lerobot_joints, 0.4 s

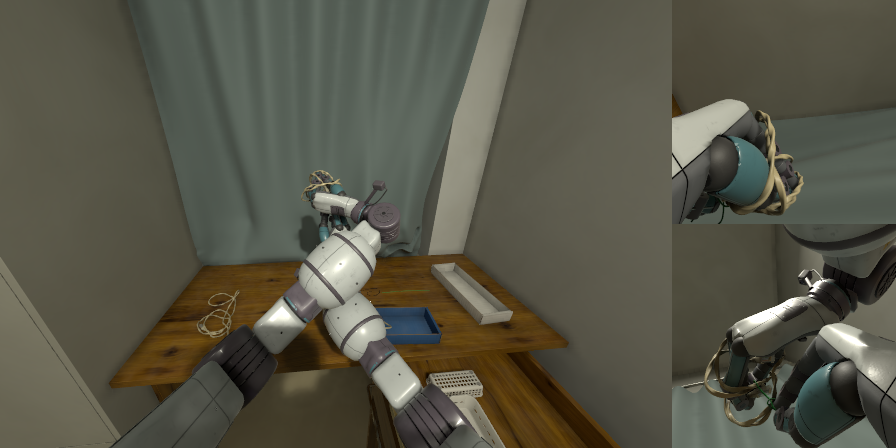R joints 63 -1 -36 61 -134 -74 -172, 871 27 542, 65 24 72, -40 -70 59, 0, tips 20 51 151, 26 64 153, 9 55 80. L joints 77 0 -47 80 118 100 -8, 875 47 631, 88 26 41, 18 -96 22, 0, tips 18 -55 153, 31 -61 154, 6 -63 155. Torso joints 521. Base. Head 0 23. Camera 178 1 771, 92 0 -39, 0 -100 0
{"right_j1.pos": 63.2, "right_j2.pos": -1.1, "right_j3.pos": -36.1, "right_j4.pos": 60.5, "right_j5.pos": -134.4, "right_j6.pos": -74.1, "right_j7.pos": -172.4, "right_grip.pos": 0, "right_thumb_x.pos": 20.1, "right_thumb_y.pos": 50.7, "right_thumb_z.pos": 151.2, "right_index_x.pos": 26.0, "right_index_y.pos": 64.1, "right_index_z.pos": 153.2, "right_middle_x.pos": 8.8, "right_middle_y.pos": 55.5, "right_middle_z.pos": 80.1, "left_j1.pos": 76.9, "left_j2.pos": 0.4, "left_j3.pos": -47.1, "left_j4.pos": 80.1, "left_j5.pos": 117.7, "left_j6.pos": 100.4, "left_j7.pos": -7.7, "left_grip.pos": 0, "left_thumb_x.pos": 18.1, "left_thumb_y.pos": -55.2, "left_thumb_z.pos": 153.1, "left_index_x.pos": 31.0, "left_index_y.pos": -60.9, "left_index_z.pos": 154.4, "left_middle_x.pos": 6.4, "left_middle_y.pos": -63.0, "left_middle_z.pos": 155.0, "t1.pos": 520.6, "forward.pos": 0.0, "left.pos": 0.0, "turn_left.pos": 0.0, "pan.pos": 0.0, "tilt.pos": 22.8}

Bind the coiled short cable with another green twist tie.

{"right_j1.pos": 63.3, "right_j2.pos": -1.2, "right_j3.pos": -35.9, "right_j4.pos": 60.7, "right_j5.pos": -134.5, "right_j6.pos": -73.6, "right_j7.pos": -172.6, "right_grip.pos": 28, "right_thumb_x.pos": 21.3, "right_thumb_y.pos": 19.3, "right_thumb_z.pos": 152.9, "right_index_x.pos": 20.9, "right_index_y.pos": 95.5, "right_index_z.pos": 153.9, "right_middle_x.pos": 8.8, "right_middle_y.pos": 52.7, "right_middle_z.pos": 91.5, "left_j1.pos": 76.0, "left_j2.pos": 2.7, "left_j3.pos": -47.8, "left_j4.pos": 83.5, "left_j5.pos": 119.5, "left_j6.pos": 96.1, "left_j7.pos": -8.2, "left_grip.pos": 0, "left_thumb_x.pos": 23.2, "left_thumb_y.pos": -69.9, "left_thumb_z.pos": 148.1, "left_index_x.pos": 28.7, "left_index_y.pos": -50.7, "left_index_z.pos": 150.3, "left_middle_x.pos": 6.6, "left_middle_y.pos": -57.1, "left_middle_z.pos": 152.1, "t1.pos": 519.6, "forward.pos": 0.0, "left.pos": 0.1, "turn_left.pos": 0.0, "pan.pos": 0.0, "tilt.pos": 22.9}
